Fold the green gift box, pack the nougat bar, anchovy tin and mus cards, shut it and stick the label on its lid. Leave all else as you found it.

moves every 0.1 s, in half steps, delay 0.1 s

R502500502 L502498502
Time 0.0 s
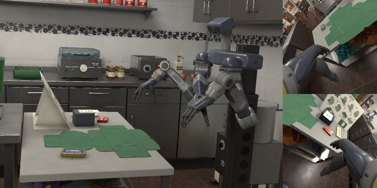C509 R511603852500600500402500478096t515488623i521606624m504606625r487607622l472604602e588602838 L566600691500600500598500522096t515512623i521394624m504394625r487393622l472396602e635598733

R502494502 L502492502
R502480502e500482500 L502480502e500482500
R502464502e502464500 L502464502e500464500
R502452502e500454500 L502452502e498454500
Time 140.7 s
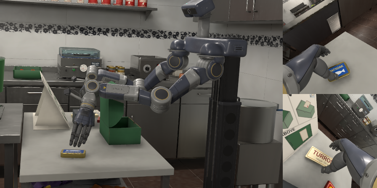C509 R417614848501600500461500592084t516497625i521596626m504596625r487597622l472597606e502584844 L435614654474597498492499600084t515503624i521404626m504404625r488403622l472402606e526571678

hold
hold
hold
hold
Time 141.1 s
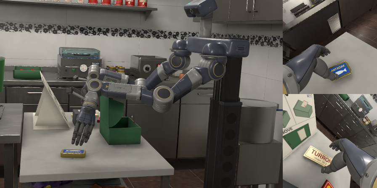C509 R419613849500600500461500592084t515497625i521596626m504596625r487597622l472597606e502584844 L437613654474596498492500600084t515503624i521404626m504404625r488403622l472402606e527571679

hold
hold
hold
hold
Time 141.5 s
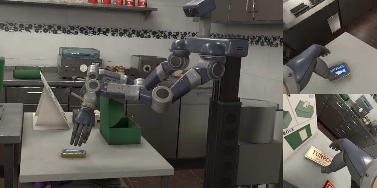C509 R418614848500600500461500592084t516497625i521596626m504596625r487597622l472597606e502583844 L436613654474597498492499600084t515503624i521404626m504404625r488403622l472402606e526571679

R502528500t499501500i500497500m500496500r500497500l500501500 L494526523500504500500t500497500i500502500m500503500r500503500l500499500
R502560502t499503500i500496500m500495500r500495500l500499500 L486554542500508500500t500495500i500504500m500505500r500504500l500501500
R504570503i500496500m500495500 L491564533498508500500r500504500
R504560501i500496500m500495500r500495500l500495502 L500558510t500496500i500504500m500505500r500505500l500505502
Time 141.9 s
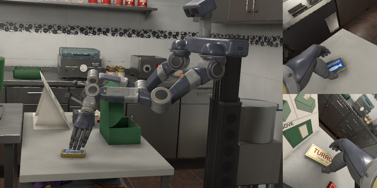C509 R418624849501600500461500592078t515500625i521593626m504592625r487592622l473594607e504587843 L434623660474597499496500600076t515499625i521407626m504408625r488407622l473405607e525574683

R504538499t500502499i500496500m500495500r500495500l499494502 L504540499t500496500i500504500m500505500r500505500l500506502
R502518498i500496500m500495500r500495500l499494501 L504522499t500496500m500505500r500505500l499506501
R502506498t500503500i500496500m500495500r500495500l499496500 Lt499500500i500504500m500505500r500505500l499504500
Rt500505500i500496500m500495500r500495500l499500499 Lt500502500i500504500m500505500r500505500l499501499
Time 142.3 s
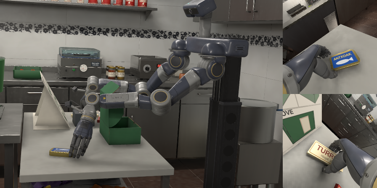C509 R418630849500600500461500592071t515502624i521589626m504587625r487587622l473585610e505588842 L434629660474597499497500600068t515495624i521411626m504413625r488412622l473415610e526575685

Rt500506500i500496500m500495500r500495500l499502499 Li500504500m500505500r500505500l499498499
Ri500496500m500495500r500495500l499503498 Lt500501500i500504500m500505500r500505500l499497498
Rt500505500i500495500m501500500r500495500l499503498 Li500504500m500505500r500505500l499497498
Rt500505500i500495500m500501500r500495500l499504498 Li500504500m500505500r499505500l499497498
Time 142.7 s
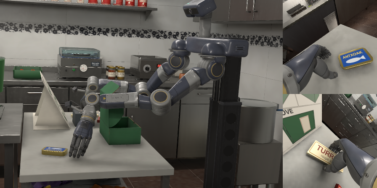C509 R418630849500600500461500592060t515507624i521584626m504581625r487581622l473583611e506589842 L434629660474597499496500600064t515497625i521416626m504419625r488418622l473417611e526575685

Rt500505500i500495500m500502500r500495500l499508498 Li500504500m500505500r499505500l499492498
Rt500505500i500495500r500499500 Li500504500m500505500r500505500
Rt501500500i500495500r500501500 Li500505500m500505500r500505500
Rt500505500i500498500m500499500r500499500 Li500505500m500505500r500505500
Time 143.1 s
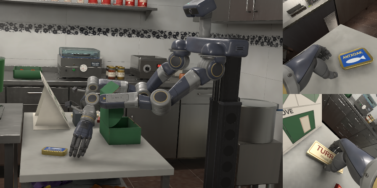C509 R418630849500600500461500592055t515511624i521579626m504583625r487578622l472589609e506589842 L434629660474597499496500600059t515497625i521421626m504425625r487424622l472411609e526575685

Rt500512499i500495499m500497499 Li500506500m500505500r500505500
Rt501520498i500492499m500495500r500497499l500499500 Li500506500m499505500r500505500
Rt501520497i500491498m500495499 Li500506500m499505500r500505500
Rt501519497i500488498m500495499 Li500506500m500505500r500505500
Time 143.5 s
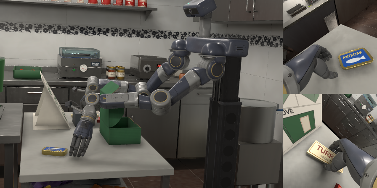C509 R418630849500600500461500592051t515514624i521579625m504580625r487579622l472590609e506589842 L434629660474597499496500600052t515497625i521428626m504432625r487430622l472410609e526575685

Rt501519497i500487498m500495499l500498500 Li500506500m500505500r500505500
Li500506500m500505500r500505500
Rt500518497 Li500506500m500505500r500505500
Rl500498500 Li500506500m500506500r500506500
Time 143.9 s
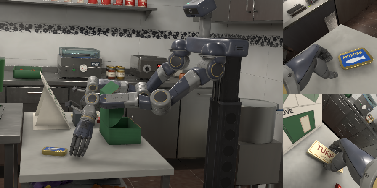C509 R418630849500600500461500592050t516514624i521579625m504579625r487579621l473587609e506589842 L434629660474597499496500600046t515497625i521435626m504438626r487436622l472410609e526575685

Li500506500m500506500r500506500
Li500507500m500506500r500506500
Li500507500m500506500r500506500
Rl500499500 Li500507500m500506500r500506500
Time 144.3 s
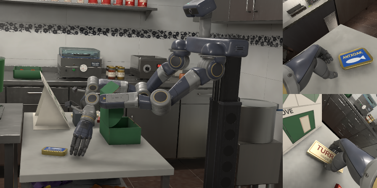C509 R418630849500600500461500592050t515514624i521579625m504579625r487579621l473586609e506589842 L434629660474597499496500600038t515497625i521443626m504445626r487443622l472410609e526575685

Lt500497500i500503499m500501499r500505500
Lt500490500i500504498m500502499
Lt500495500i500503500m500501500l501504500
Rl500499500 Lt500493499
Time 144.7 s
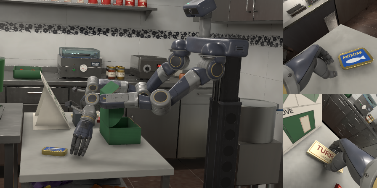C509 R418630849500600500461500592050t515514624i521579625m504579625r487579621l473585609e506589842 L434629660474597499496500600026t515490625i521449625m504449625r488449622l472411609e526575685

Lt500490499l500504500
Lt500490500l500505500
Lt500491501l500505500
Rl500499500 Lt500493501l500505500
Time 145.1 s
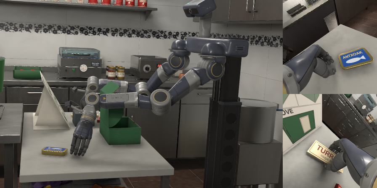C509 R418630849500600500461500592050t515514624i521579625m504579625r487579621l473584609e506589842 L434629660474597499496500600017t515482624i521450625m504450626r487449622l472417609e526575685

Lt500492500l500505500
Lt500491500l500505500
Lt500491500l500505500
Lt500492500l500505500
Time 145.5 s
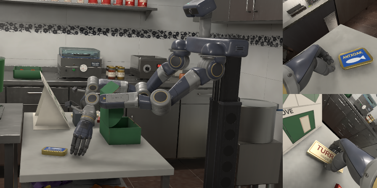C509 R418630849500600500461500592050t515514624i521579625m504579625r487579621l473583609e506589842 L434629660474597499496500600008t515472625i521450625m504450626r487449622l472423609e526575685

R502494500 L504490499t500497500i500490500m500489500r500490500l500511500
R502482500 L508456499t500508499i500480500m500483500r500480500l500502500
R509464497500498502500 L508430503500502500500t500518499i500477500m500474500r500476500l500491500
R532436487499486506500e525510522 L500446512497516495500t500525500i500471500m500476500r500476500l499480500
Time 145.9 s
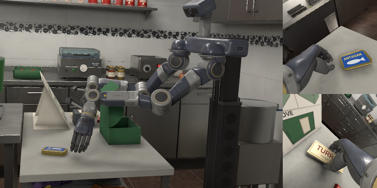C509 R418628849500600500460500592050t515514624i521579625m504579625r487579621l473583609e505588842 L434623660474597499497500600019t515471624i521438625m504437625r487436622l472430609e526575683

R554416476498472512500e546524531 L493476519495530493500t500527500i500471500m500475500r500475500l500480499
R570414462498466512500 L489488523493538491500t500520500i500478500m500481500l501486497
R580424449499466510500 L489492523493540491500m500486500r500486499l501492497e499494492
R586440436499464510500 L485494522493540491500l500494498
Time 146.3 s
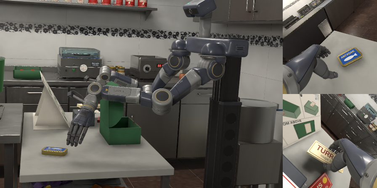C509 R432609841491600498440497580050t515514624i521578625m504579625r487579621l473583609e518595847 L432617665481598500523505597081t515501624i521405626m504407626r487407622l473408608e527574680

R590456429499464508500 L485498520493540491500
R592470423499464506500e555534486 L485498520493540493500
R593478419499464506500e553532482 L487500518491540493500
R592488413499464504500e553532474 L489506517491540491500
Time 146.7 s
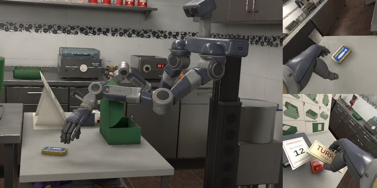C509 R449602827487599495423493564050t515514624i521578625m504579625r487579621l473583609e527601846 L429617669487599499549507587084t515503624i521404626m504404626r487403621l472403606e527573680

R588494410502464502500e552530465 L488508514493538491500
R585500408502464500500e550526461 L488510510493538491500
R583502403502464500500e546522460 L488512510493538493500
R580504401502464500500e536518463 L495508505495524495500
